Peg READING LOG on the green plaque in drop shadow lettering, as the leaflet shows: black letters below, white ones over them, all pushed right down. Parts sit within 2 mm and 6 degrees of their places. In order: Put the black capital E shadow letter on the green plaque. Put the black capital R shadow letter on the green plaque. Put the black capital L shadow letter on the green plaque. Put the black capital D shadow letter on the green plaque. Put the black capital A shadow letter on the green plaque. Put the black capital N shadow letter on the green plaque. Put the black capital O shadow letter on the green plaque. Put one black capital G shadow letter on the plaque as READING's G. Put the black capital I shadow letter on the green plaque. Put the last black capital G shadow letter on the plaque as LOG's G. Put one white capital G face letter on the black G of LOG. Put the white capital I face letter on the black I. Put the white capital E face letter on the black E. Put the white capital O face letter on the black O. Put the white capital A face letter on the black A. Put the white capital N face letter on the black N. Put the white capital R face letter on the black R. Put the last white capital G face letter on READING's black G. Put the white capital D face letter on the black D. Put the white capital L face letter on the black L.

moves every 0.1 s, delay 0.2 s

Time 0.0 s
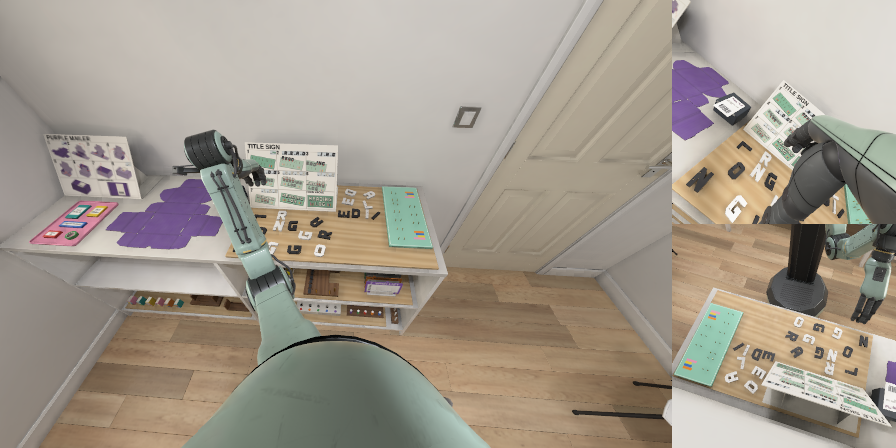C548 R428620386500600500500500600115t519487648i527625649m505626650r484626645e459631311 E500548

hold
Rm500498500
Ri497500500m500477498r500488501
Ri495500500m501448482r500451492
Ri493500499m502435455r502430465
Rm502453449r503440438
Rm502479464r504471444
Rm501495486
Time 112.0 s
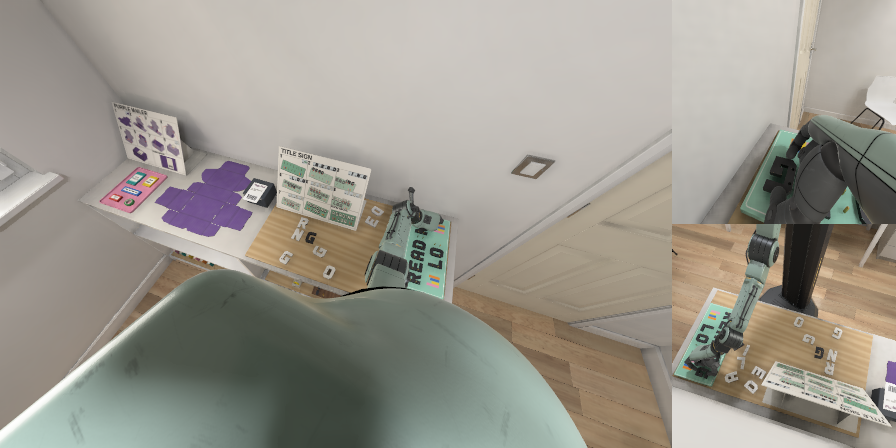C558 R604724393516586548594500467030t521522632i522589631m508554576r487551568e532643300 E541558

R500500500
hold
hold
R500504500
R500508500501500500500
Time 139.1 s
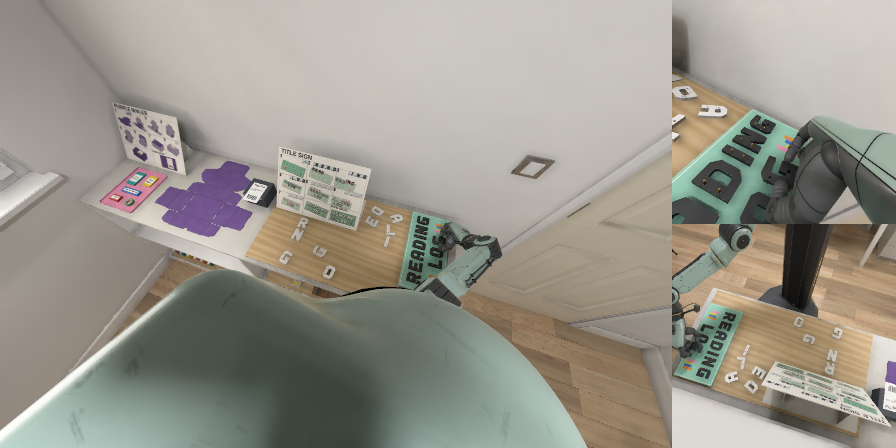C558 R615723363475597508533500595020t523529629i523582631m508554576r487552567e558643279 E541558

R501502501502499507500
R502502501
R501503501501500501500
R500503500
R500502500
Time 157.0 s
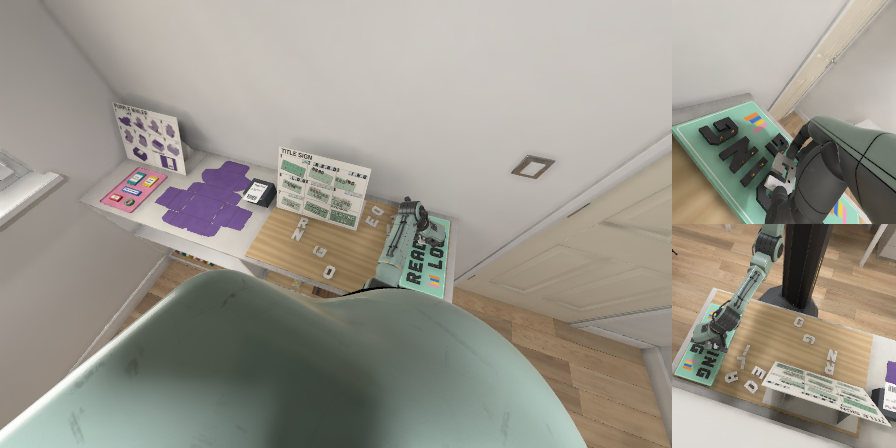C558 R595718362500600500600500491030t521523630i522590632m508554576r487551568e527654283 E541558

hold
hold
R520501502501508500500
R539502504501515500500
R541503505501516500500
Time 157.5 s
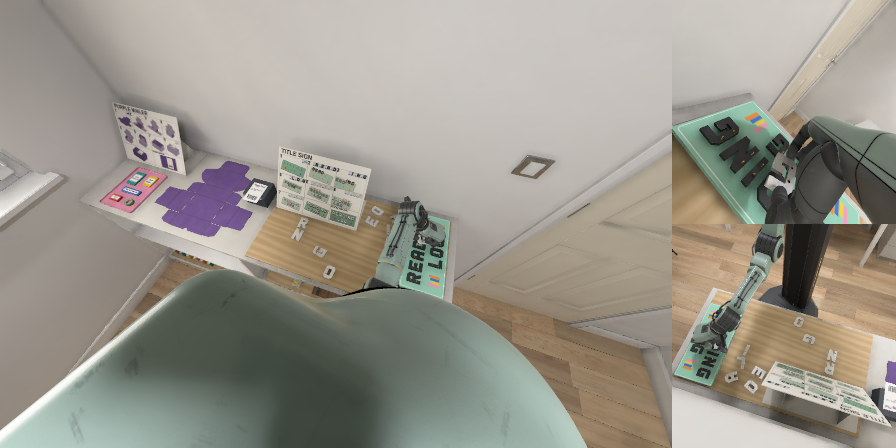C558 R601718363500600501598500482030t521523630i522590632m508554576r487551568e529652286 E541558

R533506503502513500500
R518508501503507499500
R505508499503502498500
R499505499
R499501500501500499500t501509497i502489496
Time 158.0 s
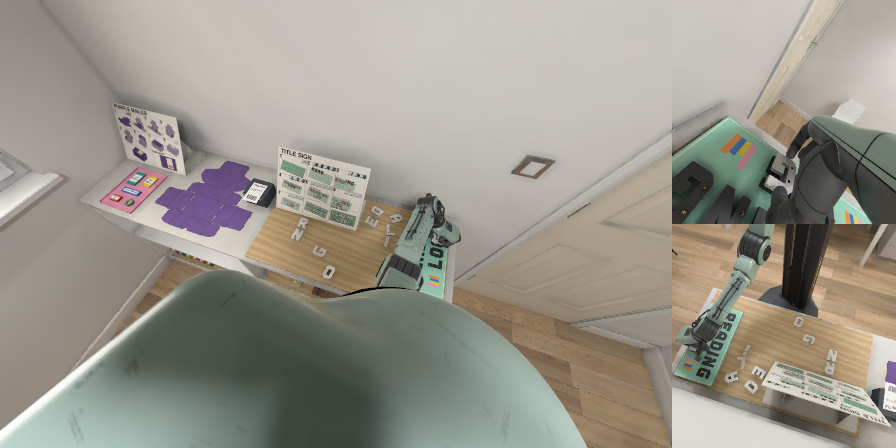C558 R612722364501600504595500468030t521523630i522590632m508554576r487551568e539643296 E541558

hold
hold
hold
hold
hold
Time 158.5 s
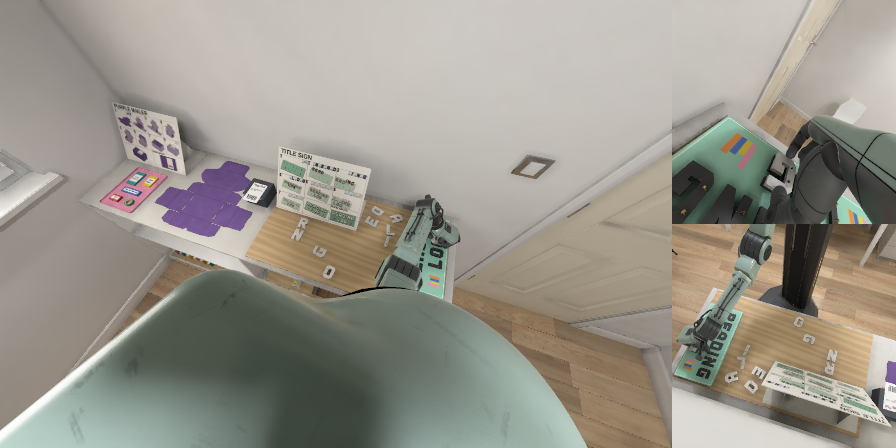C558 R612722364502600505595500468030t522523630i522590632m508554576r487551568e538643295 E541558

hold
R500501499500501500500
R500502498501502500500
R500502498
R500502498
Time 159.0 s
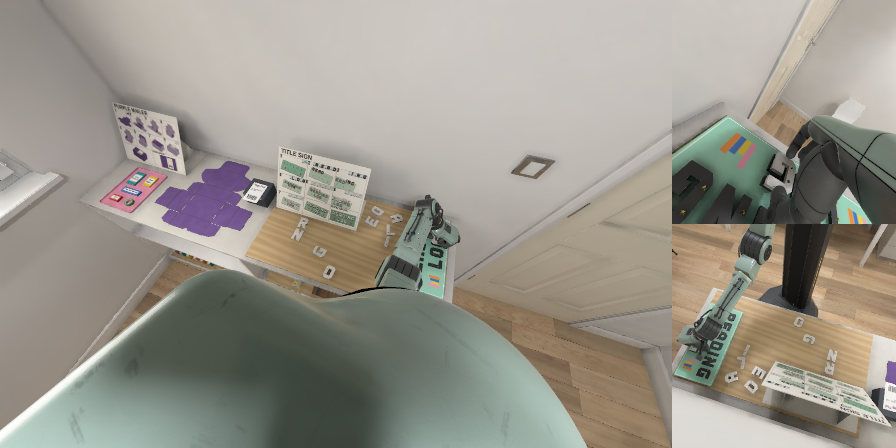C558 R612723363502600505594500466030t522523630i522590632m508554576r487551568e538644295 E541558

R500503499
R500504500
hold
hold
hold
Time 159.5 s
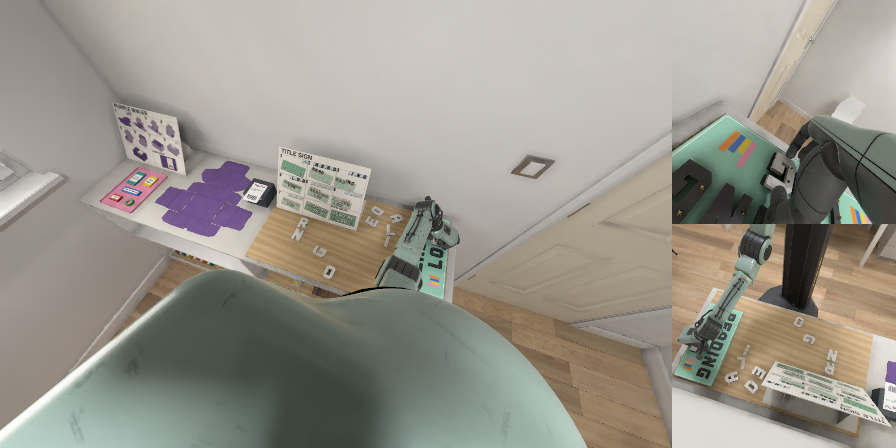C558 R612724363502600506594500466030t522523630i522590632m508554576r487551568e539644295 E541558

hold
hold
R500499499
hold
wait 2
R499502499500500499500
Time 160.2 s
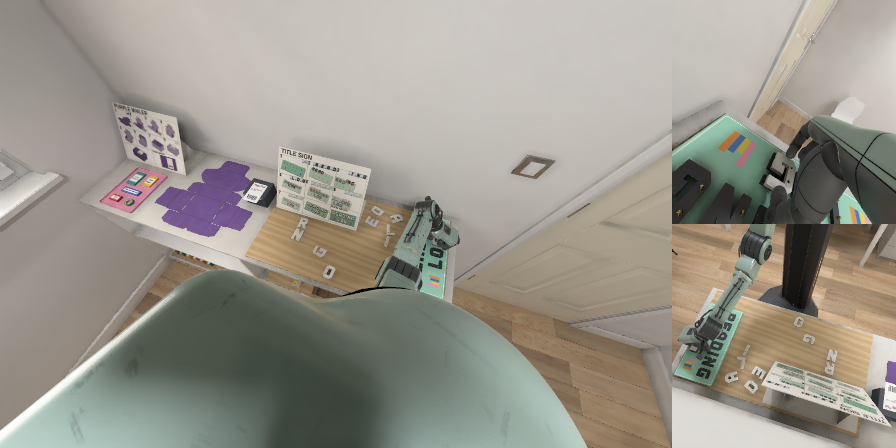C558 R612724363502600506594500466030t522523630i522590632m508554576r487551568e539644295 E541558

R499504499501500498500
R499503500501500498500
hold
hold
Rt500505499i501495498
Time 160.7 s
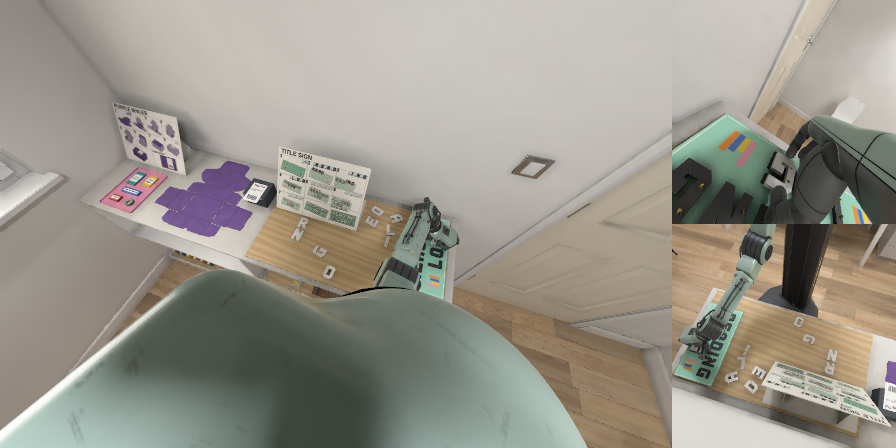C558 R612725363504600506594498466030t522523630i522590631m508554576r487551568e538644294 E541558

R500499500t500500501i500499500
R500498500t500499501i500501501
R500496500t498499502i499501503
R500493500499500501500t499498503i499502503
R498489500497500502500t499498503i499502504m500499505r500498505
R489487501496501503500t499498502i499501502m500499507r500497507
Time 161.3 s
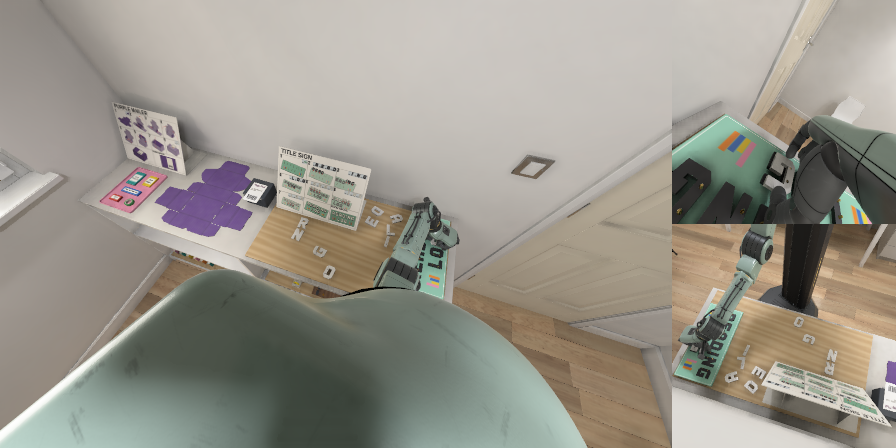C558 R612724363504600506594498466032t521522632i522591633m508554576r487551568e538645294 E541558

R476487503496502503500i499501501m500500507r500497508
R463491503497503502500m500500507r500499507
R455495502498503501500t501500500m499500507
R451499501499503500500r500501503
R452500502499503500500
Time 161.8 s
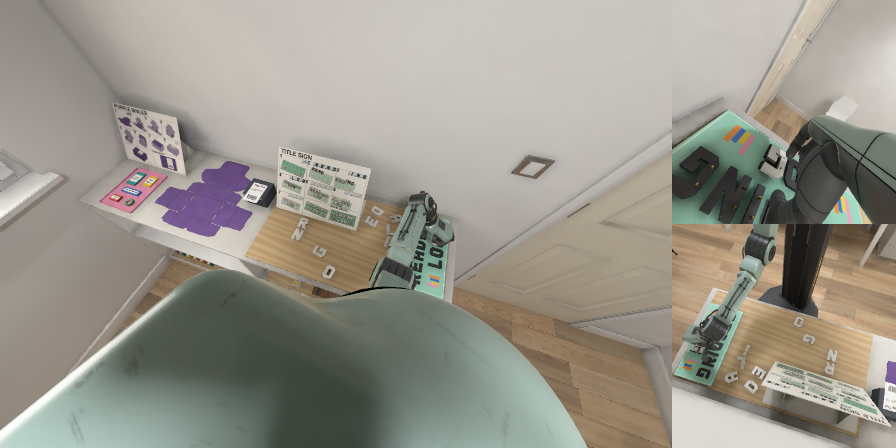C558 R600718364500600501593500463034t520519634i521593636m508553585r487548578e531647294 E541558

R452501502499504501500m500500501
R451501503500504501500
R451503503500503501500
R453505502500503501500
R461511501499503501500
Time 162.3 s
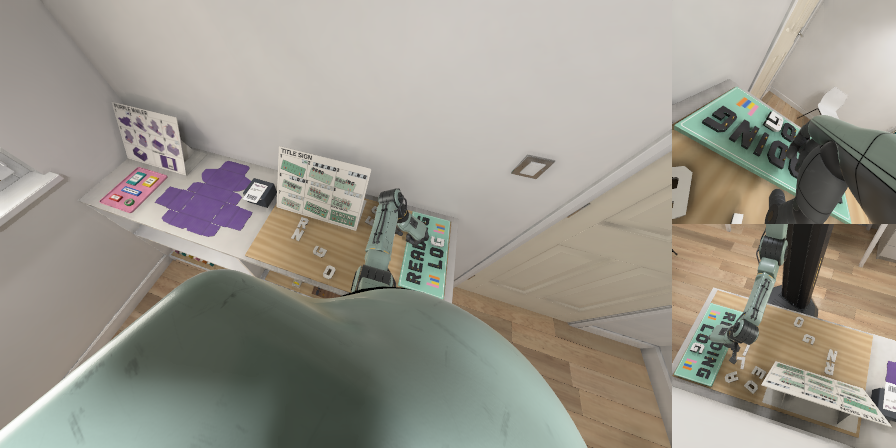C558 R570718365500600500590500457034t521520634i521593636m508553589r487549579e519651291 E541558

R471517501499502501500
R484518501
R495515500
R500508500
hold
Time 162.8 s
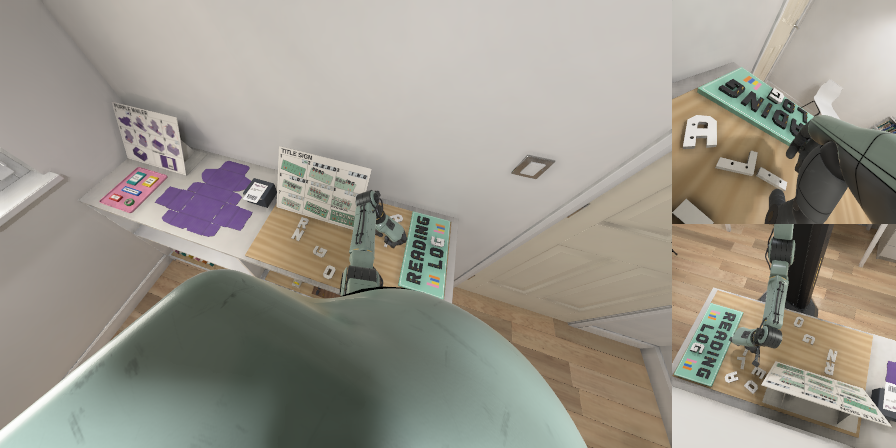C558 R557725366500600500589500454034t521520634i521593636m508553589r487549579e515651293 E541558

hold
hold
hold
Rt501503494i501497494
R500501500t501507494i502493494
Rt501509496i502491496
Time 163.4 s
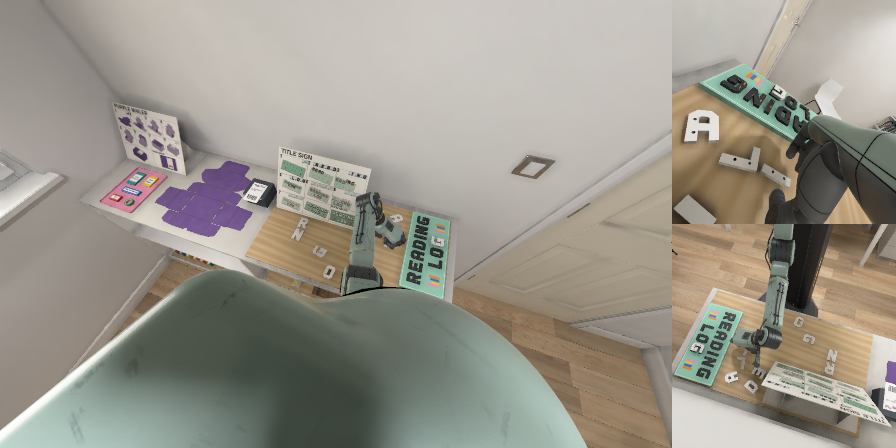C558 R557726366500600500589500454033t521520633i521592635m508553589r487549579e515651293 E541558

R500501500t500510499i501490499
R500501500t500507500i501489500
R501502500i500495500
R501502500501500499500t501504500i501495500
Rt500506500i500497500
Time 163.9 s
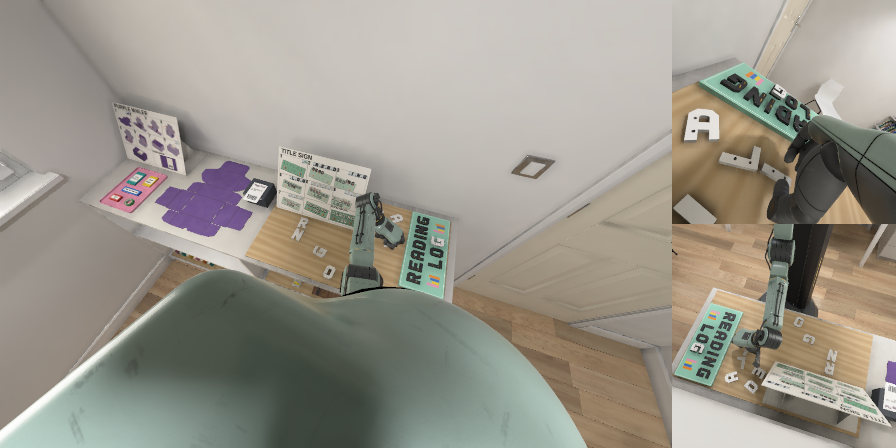C558 R557727366500600500589500454014t522532629i523578631m508553589r487549579e515650293 E541558

Rt501500499i501494498m500500499r500500499
R500501500500501500500t500497500i500499500m500500501r500500501
R500502500t500499500i500499500m500500501
R500502500t500501500i500499500m500500501r500500501
R500504500t501509497i502492497m500500497r500500497
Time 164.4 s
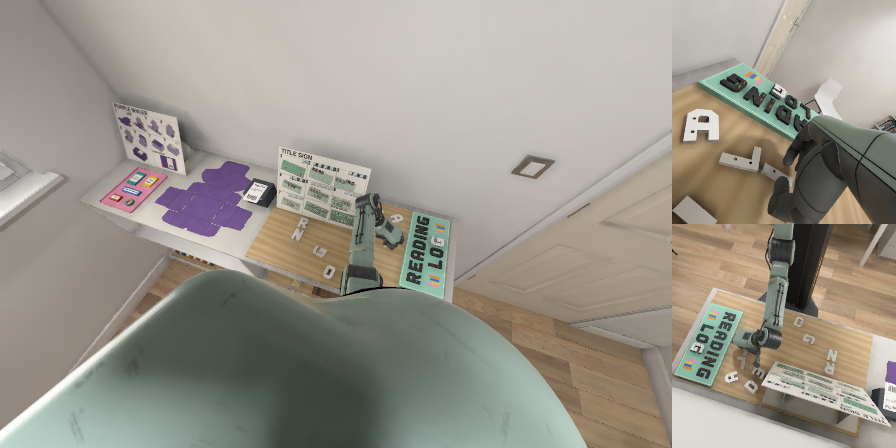C558 R557728366500600500588500453011t522534629i524575630m508552590r487549580e515650293 E541558

R500507500t500501500i500500501m500500499r500500499
R500507500t500501500i500501500
R500505500i499505502m500500502r500500502
Rr500500501
hold
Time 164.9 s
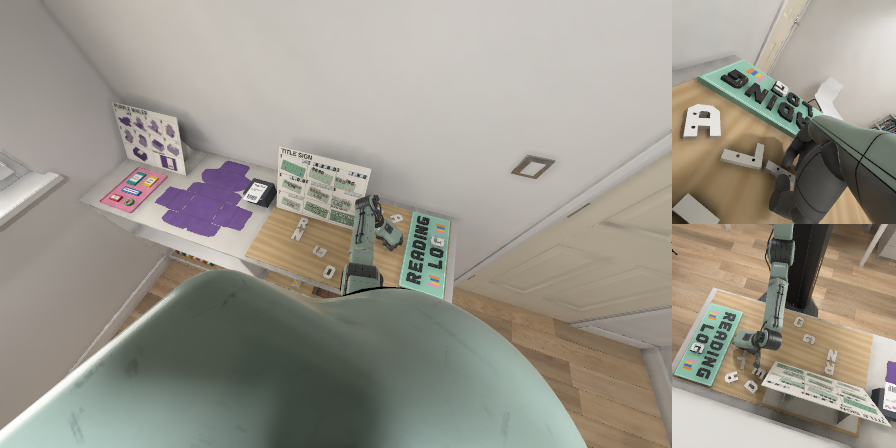C558 R557731366500600500588500453006t523538628i524573630m508552589r487549579e515650294 E541558

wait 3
Rt499503501i500496500
Rt499505501i500495500
Ri501495500
Rt500504500i500495500
Ri501495500
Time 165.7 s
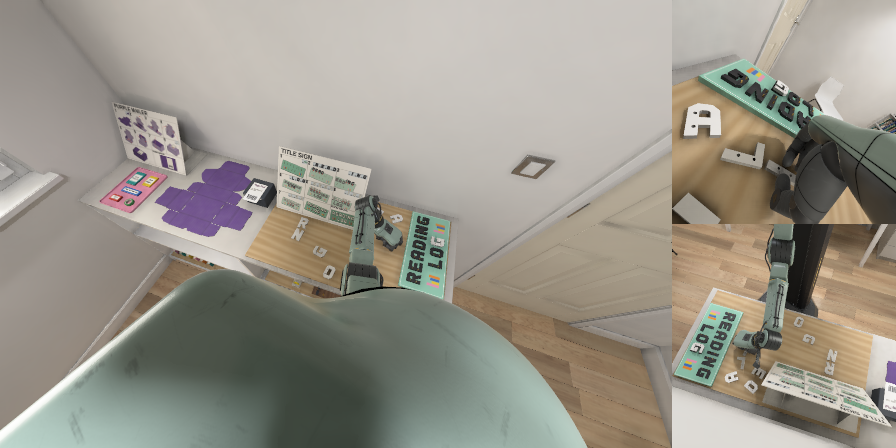C558 R557731366500600500588500453001t522541629i524571631m508552590r487549580e515650294 E541558

Rt500498500i500497500
Rt501501498i501497498m500500499r500500499
Rt501506496i501494496m500500496r500500496
Rt501509495i501493495
Rm500500496r500500496
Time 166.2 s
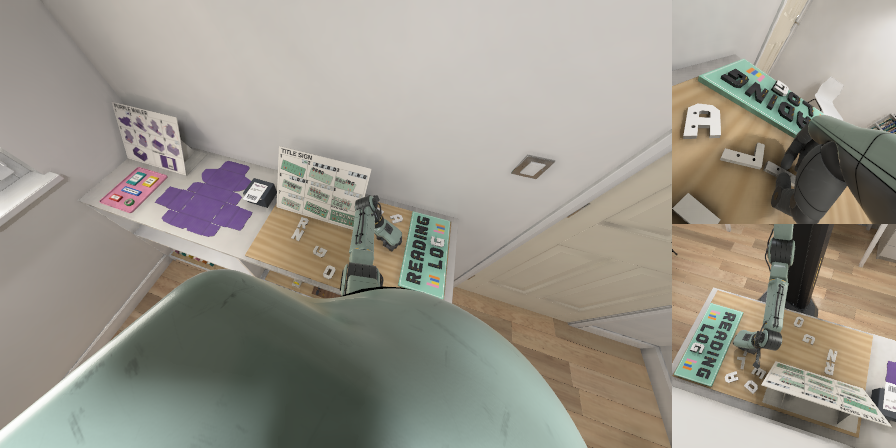C558 R557731366500600500588500453000t522541629i525568631m508552589r487549579e515650294 E541558

R500498500t501510495i501491495m500500496r500500497
R500495500i502491495m500500496r500500497
R500488500m500500496r500500497
R500480500m500500496r500501497
R500475499
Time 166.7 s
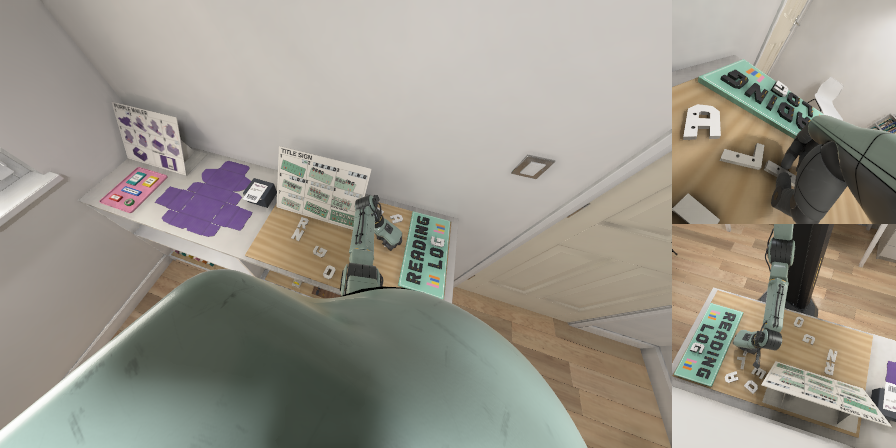C558 R557728366500600501588500453000t522541629i525568631m508553582r487549573e515650293 E541558

R500475499t501510496m500500497r500501497
R500481500499490501500m500501497r500501497
R500492501499473501500
R500499499500463500500
R500500498500461499500m500501499r500501499
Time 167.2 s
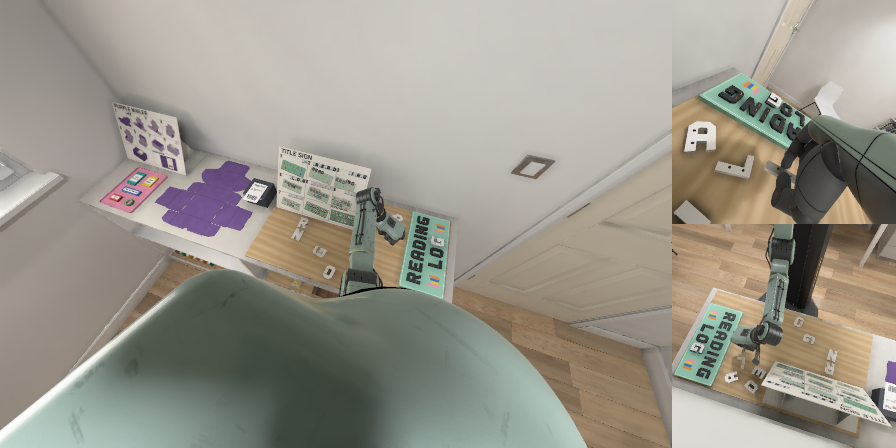C558 R557718366499600500593501464000t522542629i525568631m508553577r487550569e513655286 E541558

R500500499501461499500
R500501500501462500500
R501501500501465500500
R501501500501467500500
R507500501501474500500
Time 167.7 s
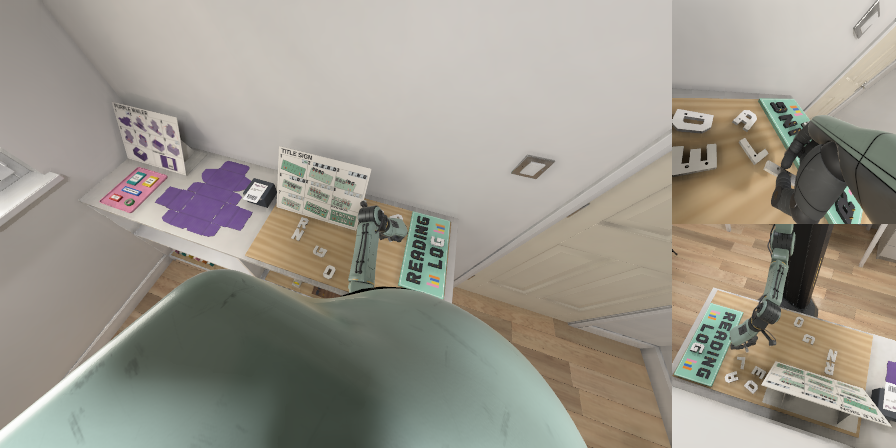C558 R557718366500600499594500535000t522542629i525568631m508554576r487551567e512662266 E541558

R518500502501484500500
R528501503501487500500
R536501504501486500500
R540500504501485500500
R541499504500485500500
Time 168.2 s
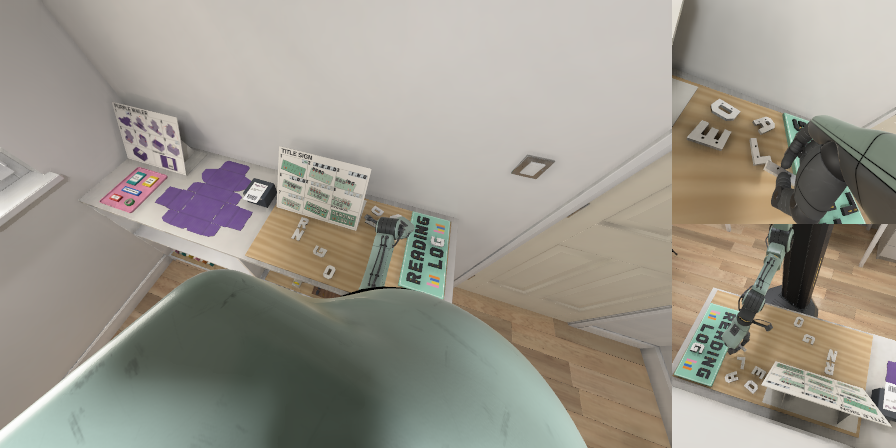C558 R566718367500600500572500569000t522542629i525568631m508554576r487551567e516662263 E541558

R541501504500484500500
R540502505501484500500
R536504504501486501500
R529507503501489501500
R518509501501494501500
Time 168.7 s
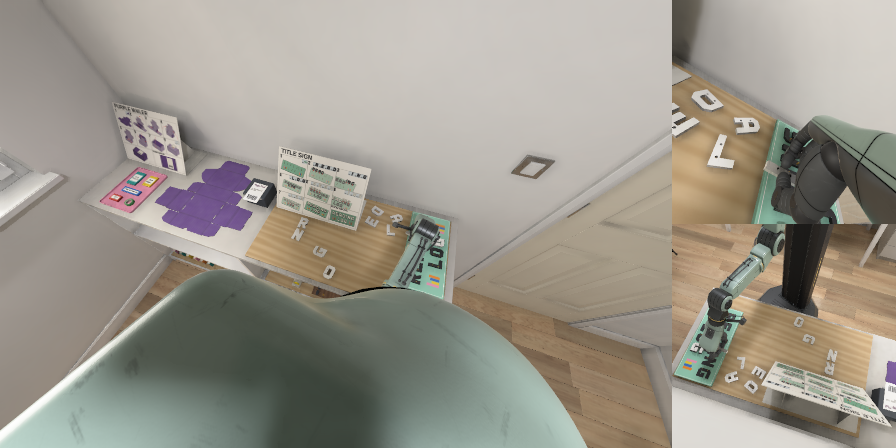C558 R589719369500600500548500587000t522542629i525568631m508554576r487551567e530658272 E541558

R507510500501498501500
R500507500
hold
hold
hold
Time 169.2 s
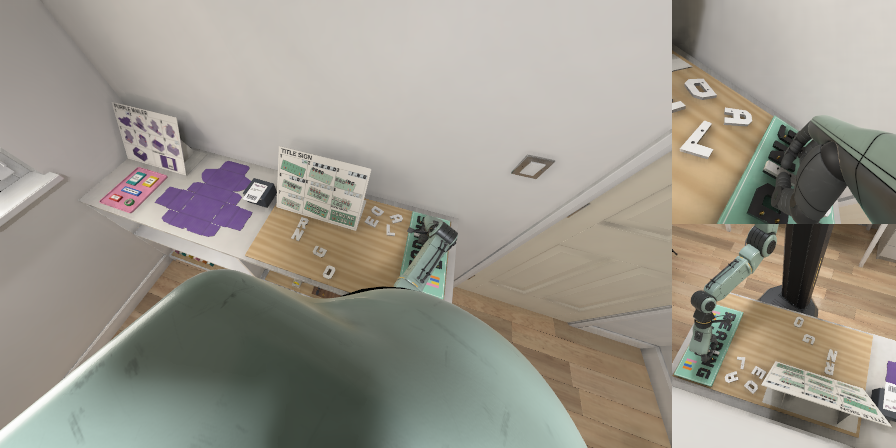C558 R595723370497600501541500591000t522542629i525568631m508554576r487551567e534656274 E541558

hold
hold
hold
R501501500499501501500
R502502501497501501500
R503502501
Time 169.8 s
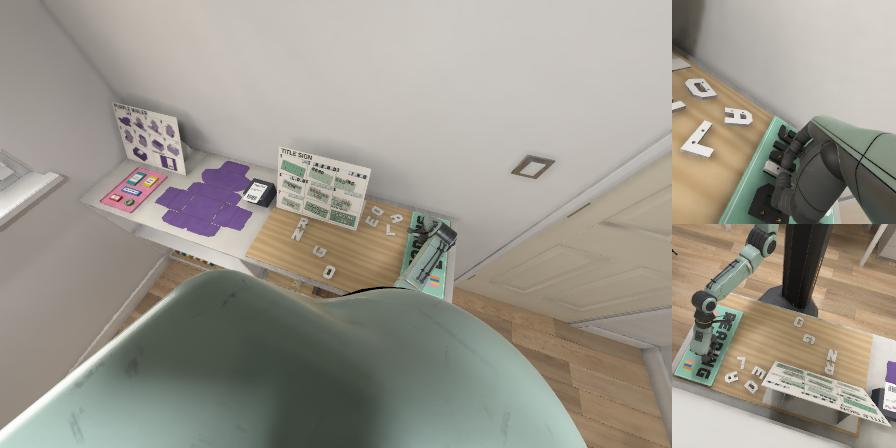C558 R595723370497600501541500591000t522542629i525568631m508554576r487551567e534656274 E541558

R502503501
R501503501
R500502500
hold
hold
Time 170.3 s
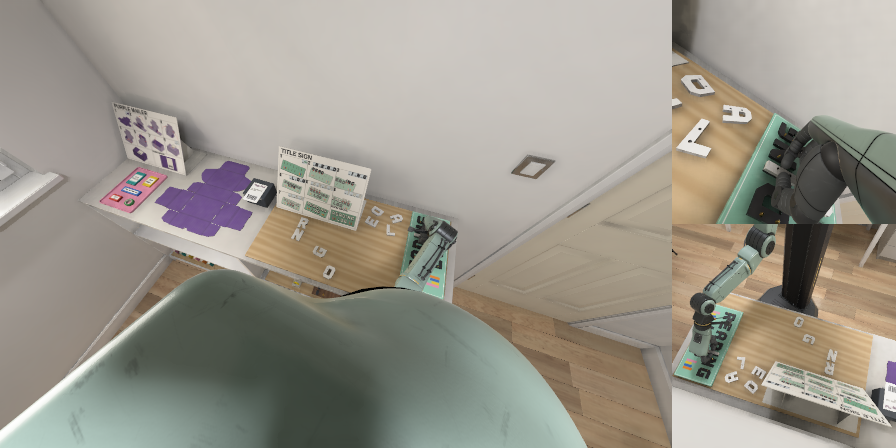C558 R596724370497600498542503591000t522542629i525568631m508554576r487551567e535655276 E541558

hold
R500502500499501499500
R500504500498501499500
hold
R500501500
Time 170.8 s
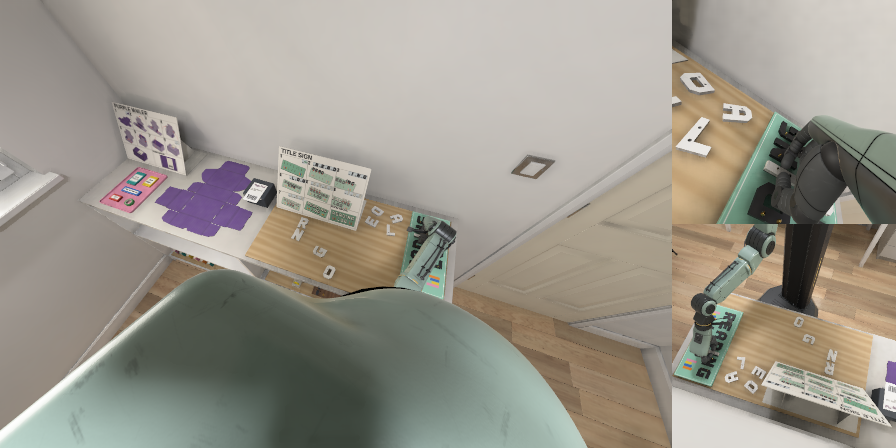C558 R596725370498600497543504590000t522542629i525568631m508554576r487551567e535655276 E541558

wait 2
R500500500t501505498i501495498
Rt500499500i500499500
R500499500i500501500
R500497500t500499500
R500493500t500498500i500502500
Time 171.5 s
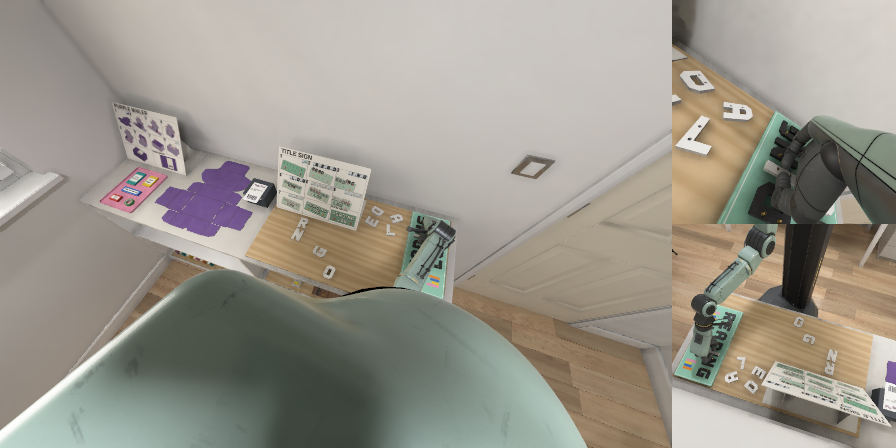C558 R596725370498600497543504590001t522541629i525568631m508554576r487551567e535655276 E541558

R498488500501500499500t500496500i499505500m500499505r500498504
R492482503502500498500t500494500i499508500m500498509r500497507
R484478506502501499500t500492500i498510499m500498509r500498509
R473478511502502499500t500490500i498511499m500500507r500499507
R465479515501502499500t500492501m500500505r500500505
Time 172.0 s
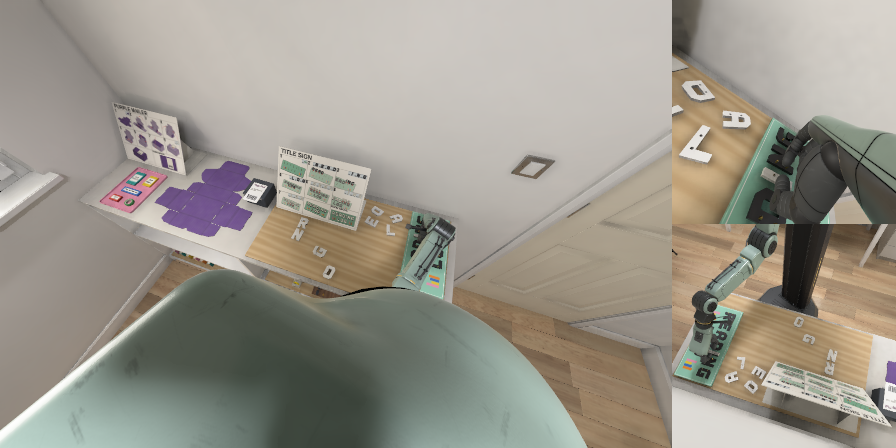C558 R592718371499600499543501590010t522535629i524576631m508552584r487548574e532656274 E541558

R461480516500502500500t500496500i499505500r500500503
R461481517500502501500m500500502
R460482517500502501500t500500499
R460482517499503500500
R460482517499503500500
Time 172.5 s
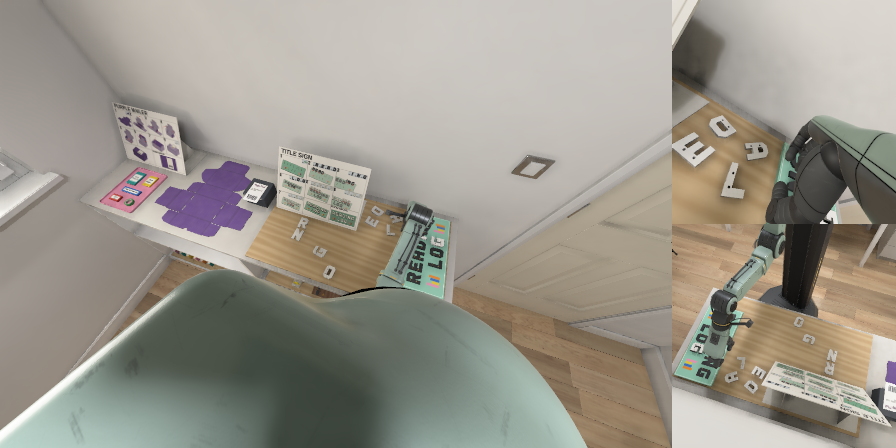C558 R571706380500600500547500588021t522528629i522585630m508552589r487548579e523658274 E541558

R460482517500502501500
R462482516500502501500
R465484515500502500500
R472487513500502500500
R481491509
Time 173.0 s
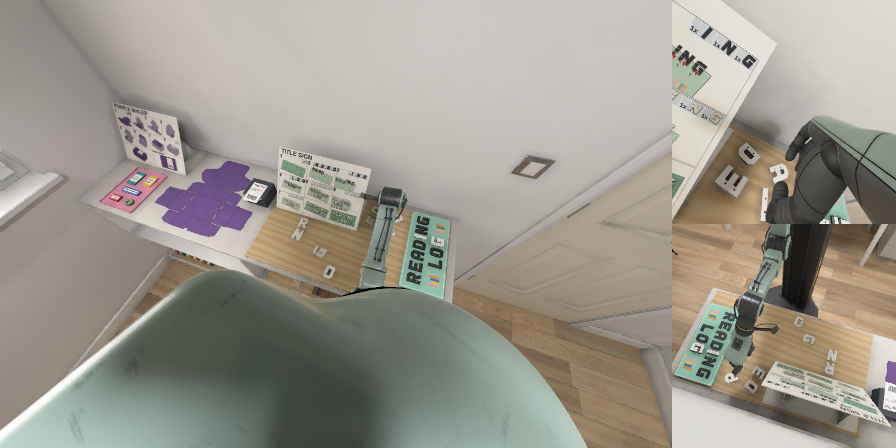C558 R550697389500600500552500586021t522528629i522585630m508553589r487548579e517657280 E541558

R490495504
hold
hold
hold
R500502500
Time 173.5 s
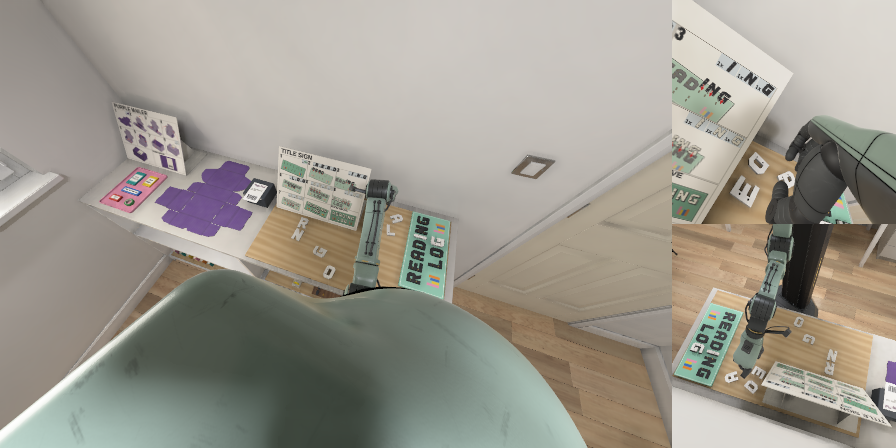C558 R545694392500600500553500585021t522528629i522585630m508553589r487548579e515656282 E541558

R500508500e500508500
R500516500e500517500
R500522500e500521500
R500525500e500521499
R500525500e500521499
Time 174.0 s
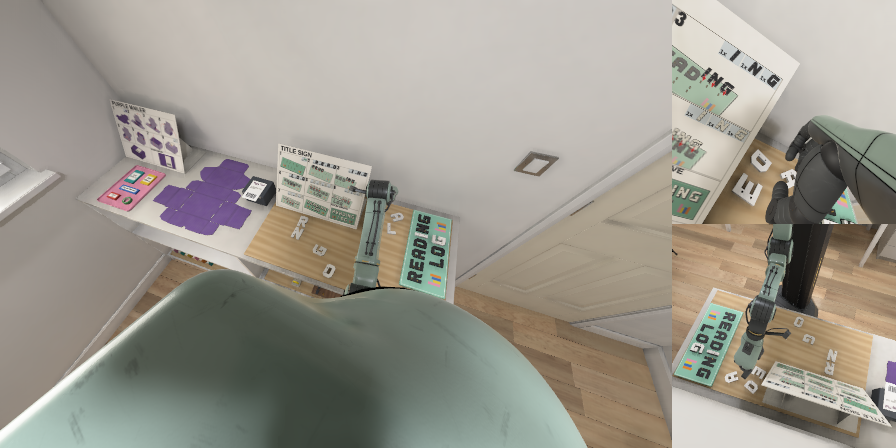C558 R545695392500600500553500585021t522528629i522585630m508553589r487548579e515656282 E541558

R500522500e500521499
R500519500e500520500
R500518500e500520500
R500519500e500520500
R500517500e500520500
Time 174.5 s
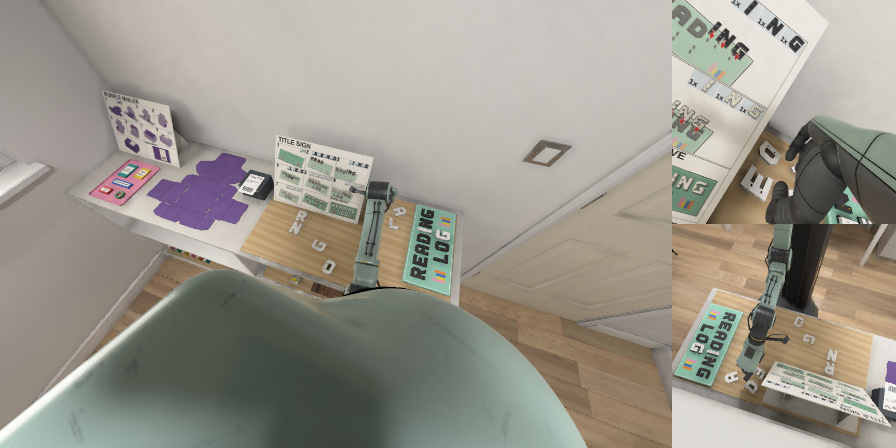C558 R545696392500600500553500585021t522528629i522585630m508553589r487548579e515657281 E541558

R500510500e500516501
hold
hold
hold
hold
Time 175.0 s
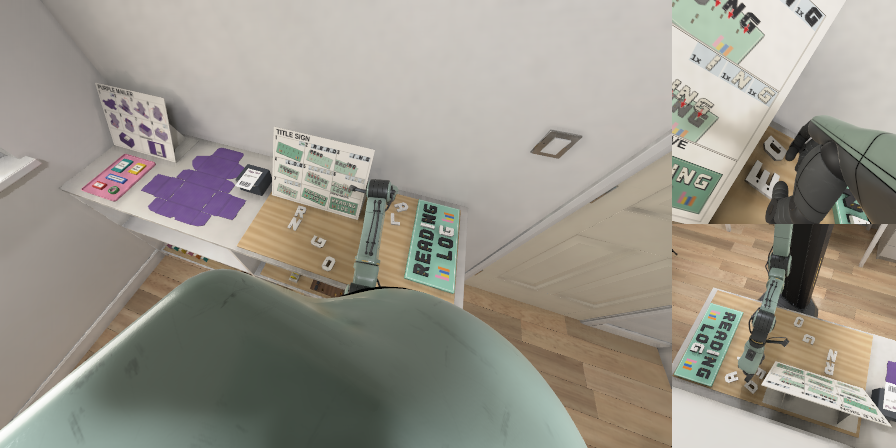C558 R545694392500600500553500585021t522528629i522585630m508553589r487548579e515656282 E541558

R496504501500501500500
R493508503
R495517503
R498524502
R499525500
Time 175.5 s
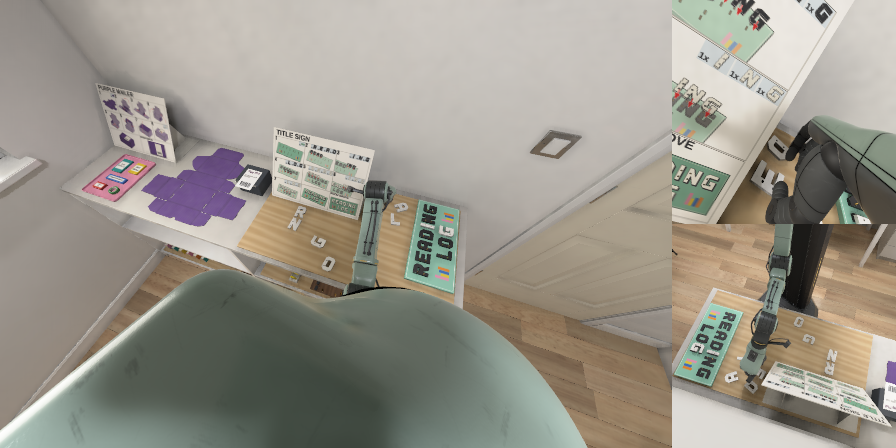C558 R543700393500600500553500585021t522528629i522585630m508553589r487548579e515656282 E541558

R500521499
R500514499
R500507499
R500503500
hold
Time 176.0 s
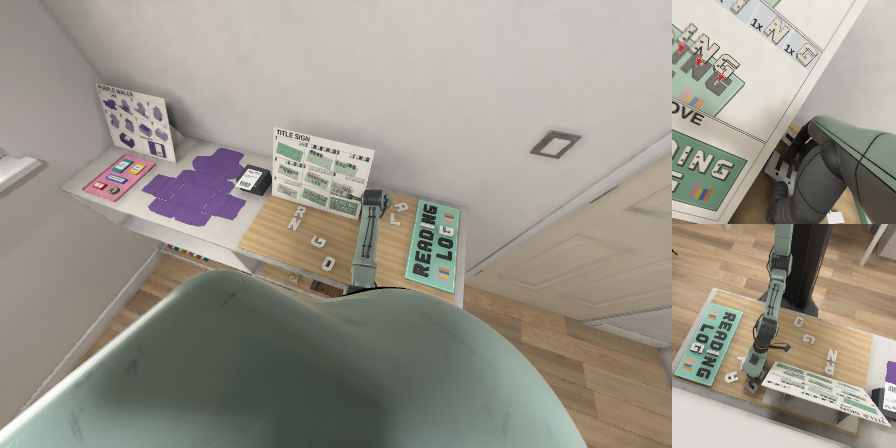C558 R543708393500600500553500585021t522528629i522585630m508553589r487548579e514657280 E541558

hold
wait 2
R500499500t500503500i500497500
R500498500t500507500i501493500
Rt500510500i501490500
R500499500t500500499i500499500
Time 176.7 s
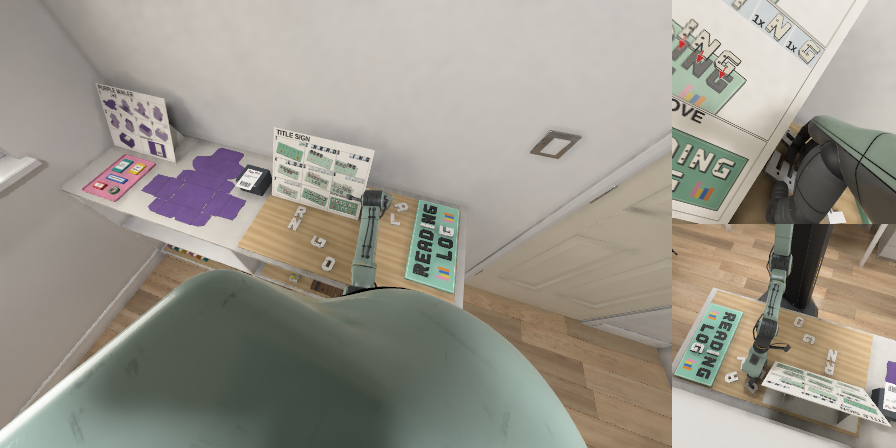C558 R543707393500600500553500585017t522531629i523582630m508553589r487548579e514657280 E541558

R500497500t501502498i501498498m500500498r500500498
R500492500t501506497i501494496m500500496r500500496
R501482499t501507498i501493497
R503475495t500509497i501492497m500500496r500500496
R512476482500498500500m500500496r500500497
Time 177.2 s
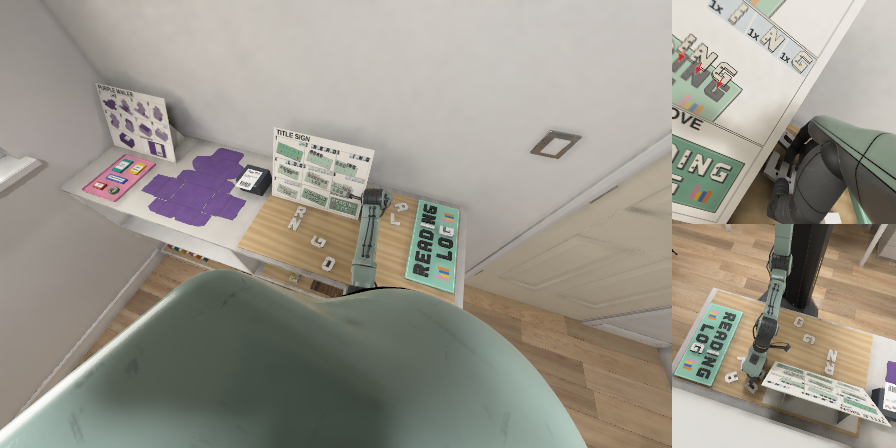C558 R543703393500600500553500585014t523532629i523580630m508553586r487549576e514657280 E541558

R521481469500497500500m500500496r500500497
R526488462499496501500i501491497m500500496r500501497
R527495460499495501500
R527499460499495500500m500500496r500501497
R528501460499496500500
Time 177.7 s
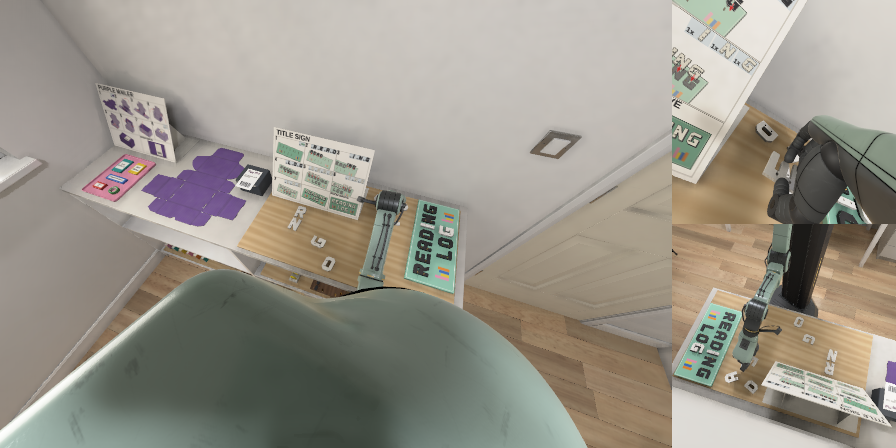C558 R553694377500600500548500588014t522533629i523580630m508553580r487549571e516661270 E541558

R528501459500496500500m500501497r500501497
R527500459500495500500
R527500460499495500500
R528501460499496500500r500501499
R528502460499496500500
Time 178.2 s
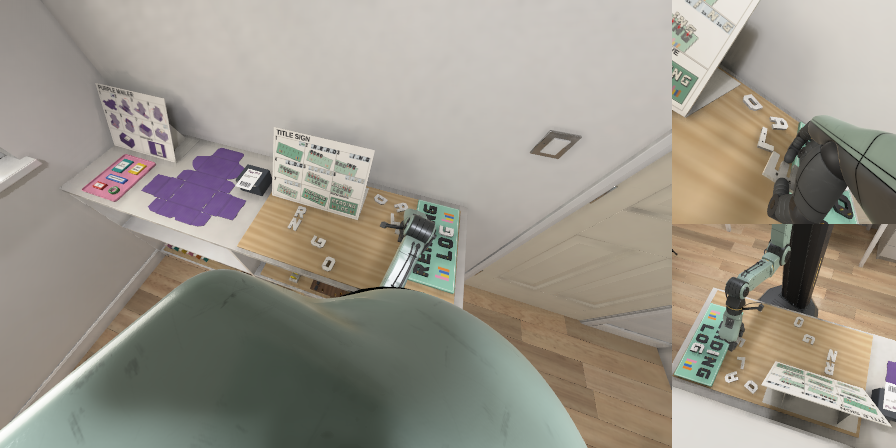C558 R568694354500600501540500592015t522533629i523580630m508554576r487551568e516664256 E541558

R526503461499496500500
R523505467500496500500
R518509475500497501500
R509512486499499502500
R502511496
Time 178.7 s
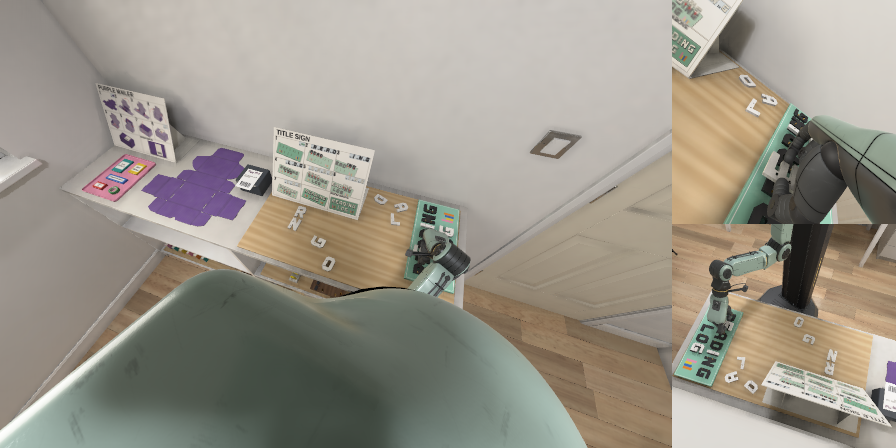C558 R582697335499600501533499594015t522533629i523580630m508554576r487551567e515664249 E541558

R500506500
hold
hold
hold
hold
hold
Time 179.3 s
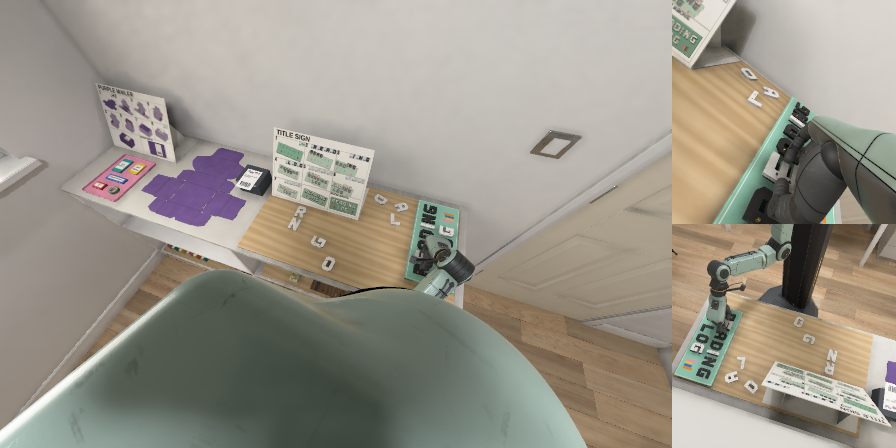C558 R582699334498600500533500594015t522533629i523580630m508554576r487551567e515664249 E541558

hold
R501500500501500503500
R502500501502499505500
R502502501
R502504501500500501500
R501503500
